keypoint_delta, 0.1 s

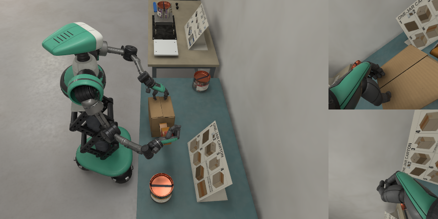R 105 1012 752, 27 -52 81, 94 32 -11, 0, tips 35 66 102, 21 42 64, 5 41 64, -10 37 60, -22 34 59. L 16 1199 1097, 1 100 -1, -99 1 -13, 50, tips 15 -17 124, 21 -82 125, 4 -82 125, -12 -85 121, -27 -87 109. Base. Camera 2209, 3 77 64, 100 -4 0

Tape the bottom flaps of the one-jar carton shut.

R501499509500499499499499500t499501499i500500500m500500499r500506490l499505487 L500504500503500502494501501t500501500i500501500m500500500r500500500 B500500500
